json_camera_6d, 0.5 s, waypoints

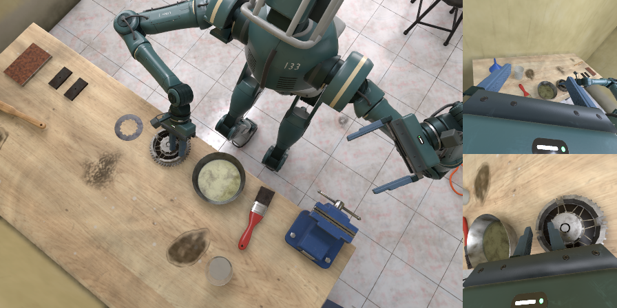R -185 -15 1119, -15 78 60, -78 -47 41, 32. L 280 18 683, -89 41 18, -37 -91 19, 110. Camera 1130, 0 -27 -96
{"right": {"position": [-0.185, -0.015, 1.119], "rotation": [-0.605, 0.407, -0.685, -0.782, -0.468, 0.412], "gripper": 0.032}, "left": {"position": [0.280, 0.018, 0.683], "rotation": [-0.246, -0.106, -0.963, -0.372, -0.907, 0.195], "gripper": 0.110}}

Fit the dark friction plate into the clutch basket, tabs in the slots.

{"right": {"position": [-0.191, -0.020, 1.114], "rotation": [-0.608, 0.410, -0.680, -0.778, -0.481, 0.405], "gripper": 0.072}, "left": {"position": [0.279, 0.018, 0.683], "rotation": [-0.247, -0.106, -0.963, -0.372, -0.907, 0.195], "gripper": 0.110}}
